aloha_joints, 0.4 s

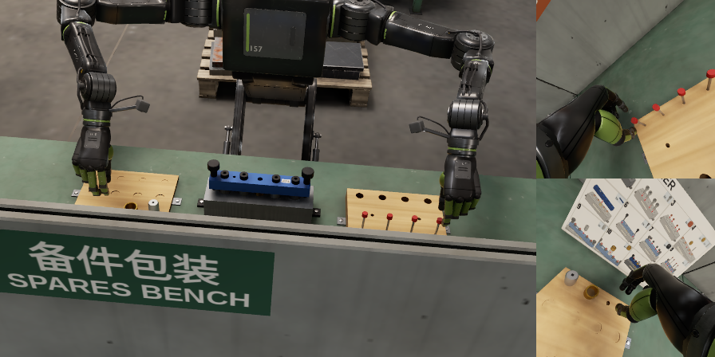R joints 112 62 -119 95 76 -49 39, 564 -349 899, 0 0 -100, 100 1 0, 25, tips 15 27 125, 24 67 125, 6 67 125, -10 40 66, -22 39 59. L joints 96 65 -94 82 80 -56 20, 584 423 920, 1 0 -100, -100 -1 -1, 20, tips 15 -22 125, 15 -72 125, 6 -43 75, -10 -40 66, -22 -39 60. Torso joints 333. Base. Camera 1545 74 1869, -73 -3 -68, -8 100 4
[1.671, 1.143, -1.634, 1.430, 1.392, -0.981, 0.353, 0.21, 0.015, -0.022, 0.125, 0.015, -0.072, 0.125, 0.006, -0.043, 0.075, -0.010, -0.040, 0.066, -0.022, -0.039, 0.060, 1.952, 1.079, -2.074, 1.655, 1.335, -0.851, 0.687, 0.26, 0.015, 0.027, 0.125, 0.024, 0.067, 0.125, 0.006, 0.067, 0.125, -0.010, 0.040, 0.066, -0.022, 0.039, 0.059, 0.333, 0.000, 0.000, 0.000]

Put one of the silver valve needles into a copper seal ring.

[1.636, 1.142, -1.640, 1.438, 1.371, -0.944, 0.375, 0.09, 0.015, -0.031, 0.125, 0.015, -0.064, 0.125, 0.006, -0.043, 0.075, -0.010, -0.040, 0.066, -0.021, -0.039, 0.060, 1.952, 1.079, -2.074, 1.655, 1.335, -0.851, 0.687, 0.27, 0.015, 0.026, 0.125, 0.024, 0.067, 0.125, 0.006, 0.067, 0.125, -0.010, 0.040, 0.066, -0.021, 0.039, 0.059, 0.333, 0.000, 0.000, 0.000]
